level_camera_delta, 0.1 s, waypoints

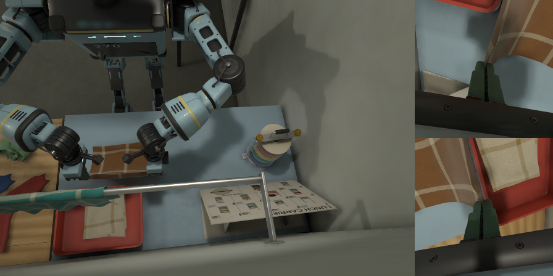R -335 946 209, 3 97 -26, 8 -26 -96, 2. L -87 947 229, 3 97 -26, -8 26 96, 2. Base. Camera 1106, 9 93 36, 99 -10 0

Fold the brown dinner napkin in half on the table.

R500499497499500500499 L500499498499500500499 B500500500
